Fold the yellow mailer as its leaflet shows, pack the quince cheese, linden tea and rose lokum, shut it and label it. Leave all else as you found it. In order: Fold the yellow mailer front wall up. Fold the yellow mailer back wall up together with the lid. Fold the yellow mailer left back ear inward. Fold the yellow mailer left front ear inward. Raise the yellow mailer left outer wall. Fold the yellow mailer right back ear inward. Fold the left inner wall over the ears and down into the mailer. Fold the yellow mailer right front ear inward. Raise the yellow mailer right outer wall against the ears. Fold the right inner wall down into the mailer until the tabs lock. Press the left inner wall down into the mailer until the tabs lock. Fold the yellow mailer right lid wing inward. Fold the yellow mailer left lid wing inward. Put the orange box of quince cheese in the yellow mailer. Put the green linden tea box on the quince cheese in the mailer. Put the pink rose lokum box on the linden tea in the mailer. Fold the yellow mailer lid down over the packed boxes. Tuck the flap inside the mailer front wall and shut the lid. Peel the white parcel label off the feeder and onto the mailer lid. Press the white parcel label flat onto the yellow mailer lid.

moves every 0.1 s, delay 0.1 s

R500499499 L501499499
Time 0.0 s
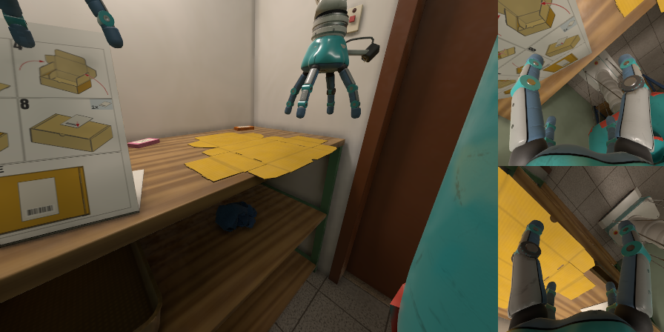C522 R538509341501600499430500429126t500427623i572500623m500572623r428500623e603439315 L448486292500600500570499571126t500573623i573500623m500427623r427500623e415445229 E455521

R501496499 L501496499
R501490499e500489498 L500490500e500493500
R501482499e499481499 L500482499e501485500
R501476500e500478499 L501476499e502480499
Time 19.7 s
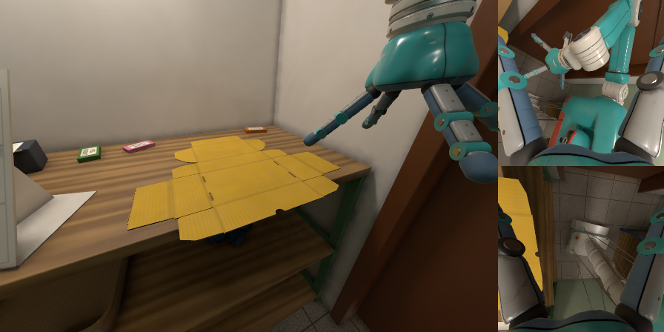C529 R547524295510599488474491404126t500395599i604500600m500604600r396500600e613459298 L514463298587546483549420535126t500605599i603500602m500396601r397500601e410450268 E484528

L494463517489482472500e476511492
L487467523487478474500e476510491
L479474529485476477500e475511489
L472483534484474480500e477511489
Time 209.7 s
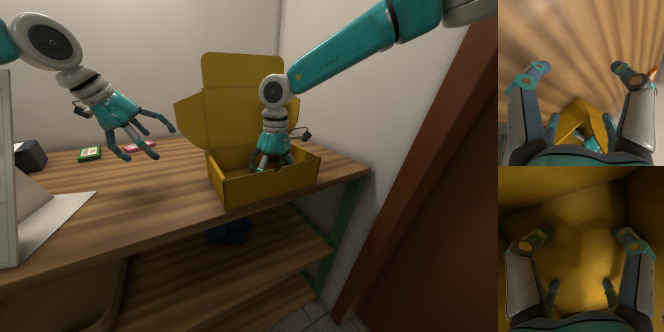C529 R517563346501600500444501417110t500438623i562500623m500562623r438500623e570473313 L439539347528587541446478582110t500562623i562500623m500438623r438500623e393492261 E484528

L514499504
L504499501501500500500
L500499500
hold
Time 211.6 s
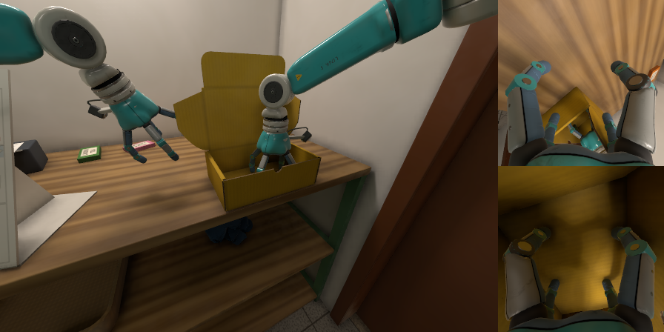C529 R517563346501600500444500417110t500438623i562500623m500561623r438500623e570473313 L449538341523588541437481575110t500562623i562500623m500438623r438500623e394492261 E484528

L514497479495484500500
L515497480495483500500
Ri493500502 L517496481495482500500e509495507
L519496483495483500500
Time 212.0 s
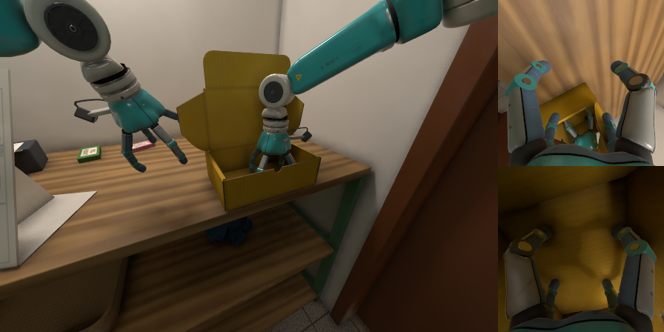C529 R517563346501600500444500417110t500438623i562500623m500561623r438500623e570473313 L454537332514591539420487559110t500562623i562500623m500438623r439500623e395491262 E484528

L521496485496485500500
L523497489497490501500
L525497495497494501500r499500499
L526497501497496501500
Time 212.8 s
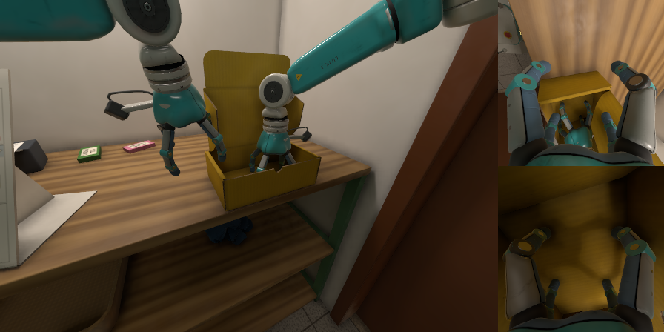C529 R517563346501600500444500417110t500438623i562500623m500562623r438500623e570473313 L473535328502595532407490535110t500562623i562500623m500438623r441500623e412489271 E484528

Ri492500502 L515499520499500500500
Rr502500501 L509499522r495500500
L504499522r494500500
L500500521
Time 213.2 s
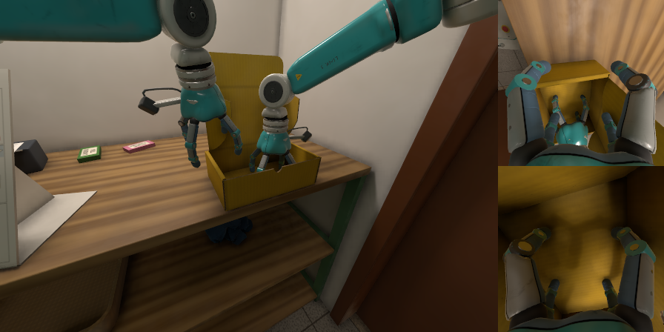C529 R517563346501600500444500417110t500438623i562500623m500561623r438500623e570473313 L479535336501595530406490534110t500562623i562500623m500438623r440500623e423487274 E484528

L496499519r495500499
L495499513
L497499506
L500499496
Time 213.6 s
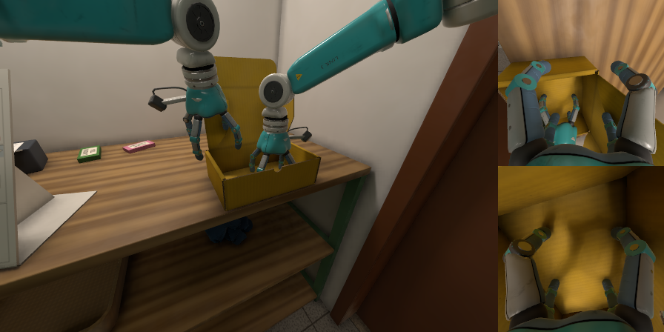C529 R517563346501600500444500417110t500438623i562500623m500561623r438500623e570473313 L478535343501595530407490534110t500562623i562500623m500438623r439500624e428486275 E484528

L502499484r494500498
L500499474
Rr503500500 L495499471
L488500471501501500500
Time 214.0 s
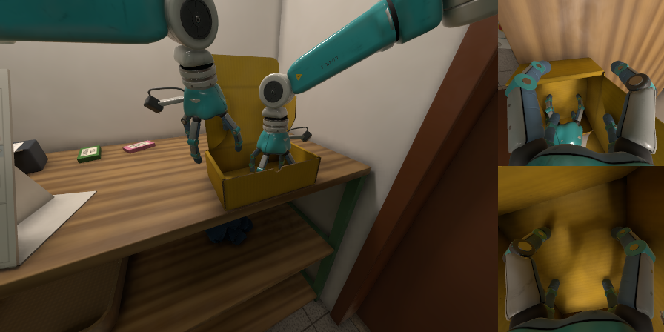C529 R517563346501600500444500417110t500438623i562500623m500562623r438500623e570473313 L478535336501595531407490534110t500562623i562500623m500438623r435500622e420488273 E484528

L482500470501502499500r499500500
L482497469500503499500r500500501
L487492468499503499500r503500501
L492488467497502499500r504500501
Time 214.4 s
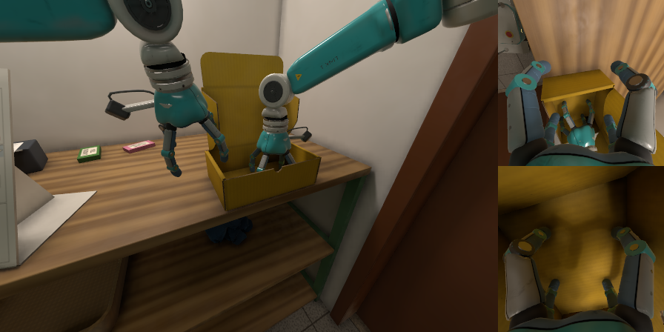C529 R517563346501600500444500417110t500438623i562500623m500561623r438500623e570473313 L472535324503595532407490536110t500562623i562500623m500438623r434500622e409490270 E484528

L496485467495501500500
Rr502500501 L498486475496501500500
hold
L500498498
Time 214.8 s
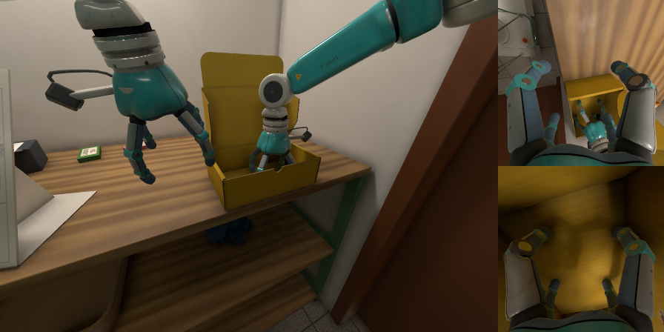C529 R517563346501600500444500417110t500438623i562500623m500562623r438500623e570473313 L469529310505596528408493539110t500562623i562500623m500438623r438500623e402488267 E484528

L501499500499500500500
Le501496501
hold
hold
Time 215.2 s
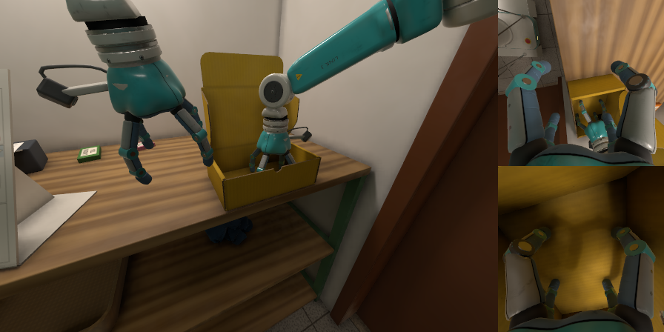C529 R517563346501600500444500417110t500438623i562500623m500561623r438500623e570473313 L470529310505596527408493539110t500562623i562500623m500438623r438500623e402488267 E484528

R501498499
R500492499501499502500
R496490503506496503500r501500500
R492491505510492504500i503500499r499500500
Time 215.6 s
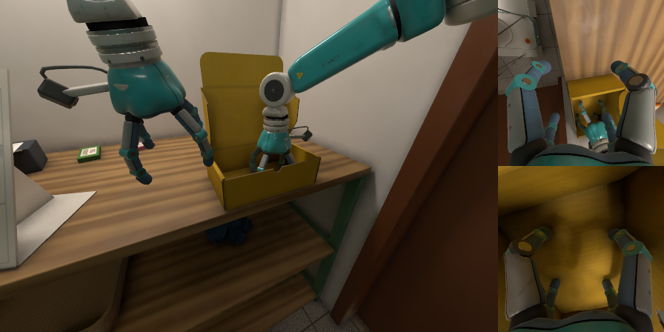C529 R517562346500600500445500417110t500438623i556500625m500561623r440500624e571472313 L470529310505596527408494539110t500562623i562500623m500438623r438500623e402487267 E484528

R490492505512490505500i506500498
R490493506513490505500
R490494507513490504500i504500499e499489499
R489494507512490503500
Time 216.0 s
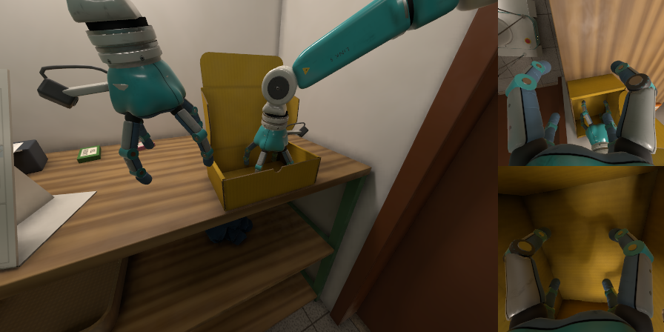C529 R513559349493598516456511411110t500439623i560500623m500561623r439500624e572468313 L470529310505596527408494539110t500562623i562500623m500438623r438500623e402487267 E484528

R489495511508494502500 L500499499
R491498515504498501500
R492499518503500501500
R492499518r499500499
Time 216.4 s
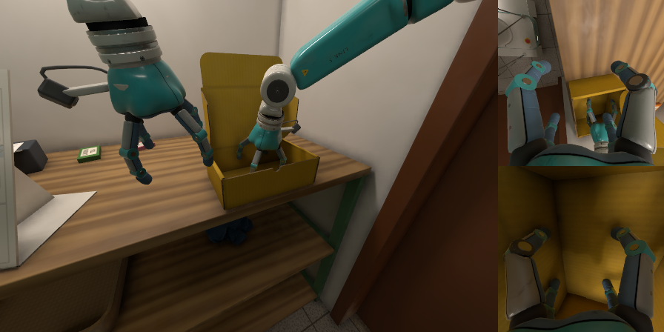C529 R508558354487595527465521409109t500439623i561500623m500561623r439500624e570467313 L469529310505596527408493539110t500562623i562500623m500438623r438500623e402487267 E484528

R493499517502500501500
R493497514502500501500
R499488502r499500500
R505479488499500499500
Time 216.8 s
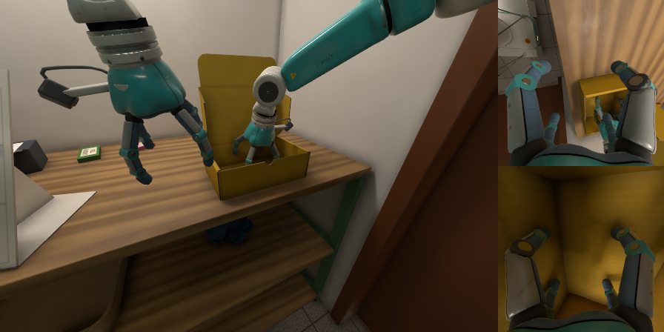C529 R504557362486594530464523410109t500439623i561500623m500561623r439500623e566470313 L470529310505596527408494539110t500562623i562500623m500438623r438500623e402487267 E484528

R509471480497500499500
R510468477496500499500
R511465477495500498500
R511462476495500497500
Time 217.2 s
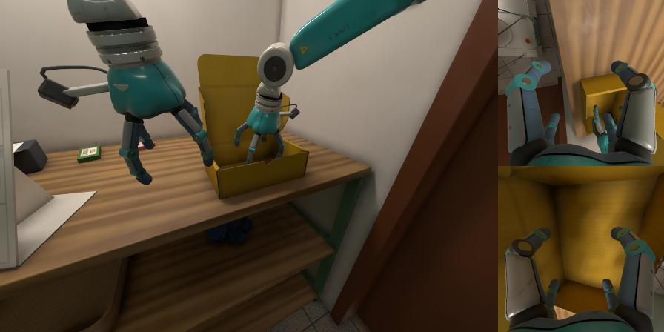C529 R508545354488596526464520409110t500439623i561500623m500562623r438500623e574459311 L470529310505596527408494539110t500562623i562500623m500438623r438500623e402487267 E484528

R511461475495500497500
R512465473495500498500e516474491
R518482467494501498500e517480491
R523501461494503497500
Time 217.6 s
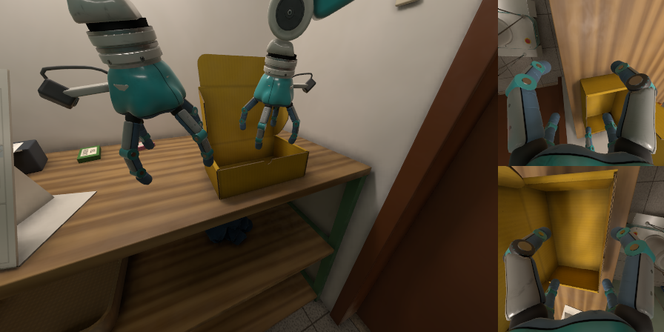C529 R514530342491598519464515408110t500439623i561500623m500562623r438500623e581448307 L470529310505596527408494539110t500562623i562500623m500438623r438500623e402488267 E484528

R526509457493503496500
R526509457493503496500
R526510457494504496500
R526510457494504496500
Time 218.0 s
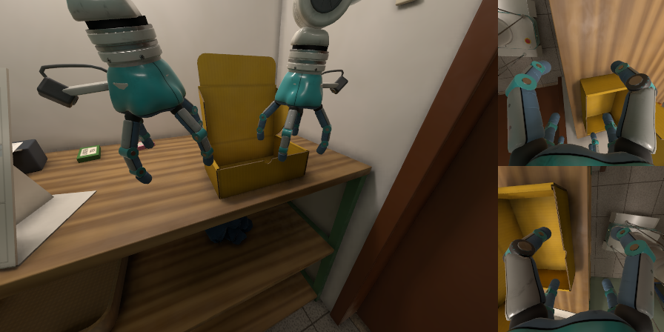C529 R524533326497599510461508408110t500439623i561500623m500562623r438500623e588446305 L470529310505596527408494539110t500562623i562500623m500438623r438500623e402487267 E484528

R526509457494503496500
R527510456494503496500e513499495
R526510457494504496500e512498495
R525509458494504496500
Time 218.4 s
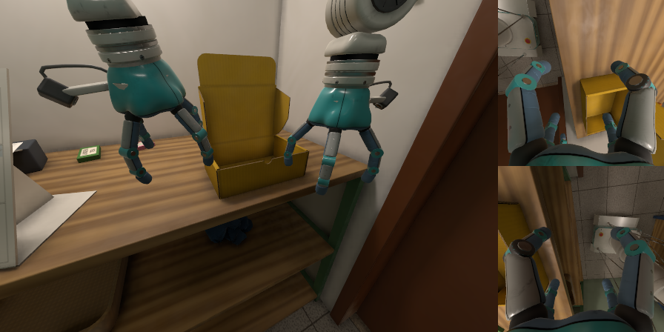C529 R536538307503600502456503410110t500439623i561500623m500562623r438500623e595445303 L469529310505596527408494539110t500562623i562500623m500438623r438500623e402487267 E484528

R526510457494503495500
R525509460494503496500
R515505475496502498500
R505501492499501499500
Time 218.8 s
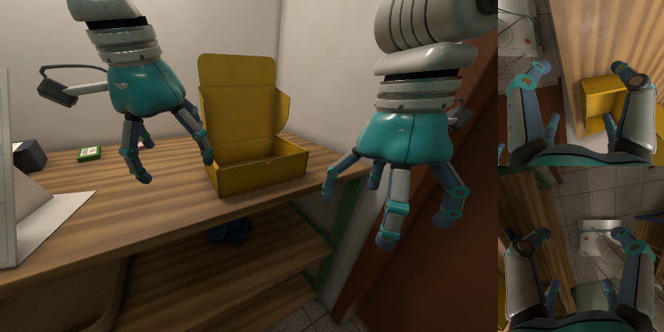C529 R547542288509599493451498413110t500439623i561500623m500562623r438500623e600447301 L470529310505596527408494539110t500562623i562500623m500438623r438500623e402487267 E484528

hold
hold
hold
hold
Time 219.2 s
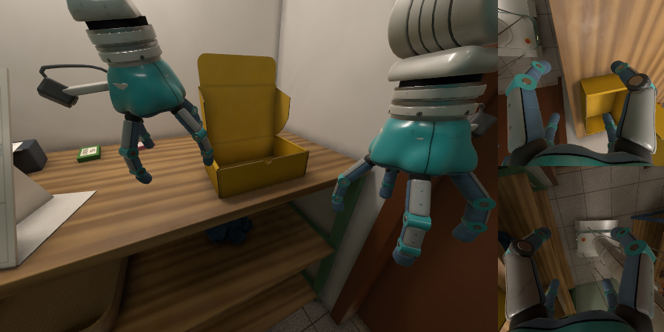C529 R548543287509599492451497413110t500439623i561500623m500562623r438500623e601447301 L470529310505596527408494539110t500562623i562500623m500438623r438500623e402487267 E484528

R500498498
hold
hold
hold
R501496499e505504500 L500496499e500498500
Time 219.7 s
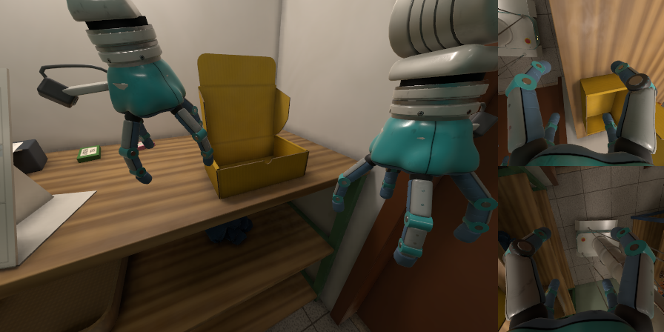C529 R548543286509599492451497413110t500439623i561500623m500562623r438500623e601447301 L470529310505596527408493539110t500562623i562500623m500438623r438500623e402487267 E484528

R501489499e515514500 L500489499e500492499
R501481499e521518500 L501481499e501485499
R501477499e520516498 L501477499e501480499
R501476500e516514497 L500476499e501479499
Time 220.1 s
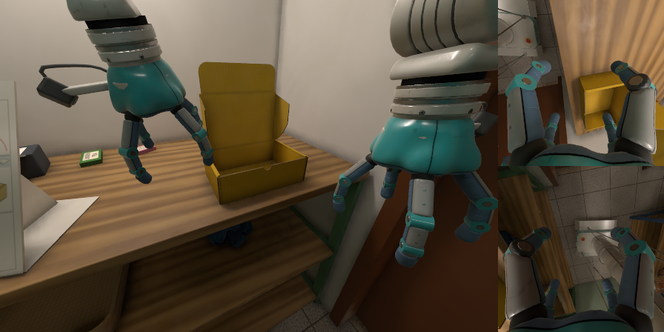C529 R548543286509599492451497413110t500439623i561500623m500562623r438500623e606457301 L470529310505596527408493539110t500562623i562500623m500438623r438500623e402489267 E484528

R501479500e513514497 L500479499e500482499
R501486499e510519497 L500486500e500489499
R500495499e506521498
R500499499500500500500e502513499
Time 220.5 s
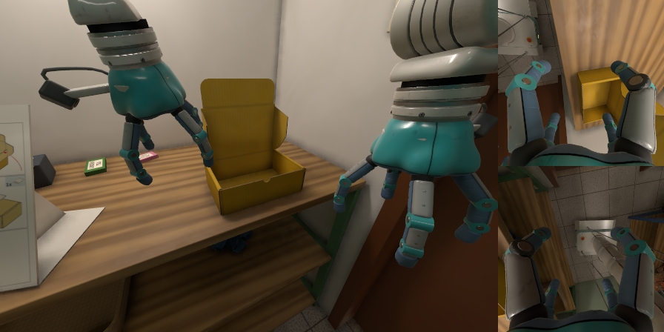C529 R548543286509599492451497413110t500439623i561500623m500562623r438500623e613472299 L469530310505596527408494539110t500562623i562500623m500438623r438500623e402489266 E484528

Re500504499
L500498499
hold
B500500499
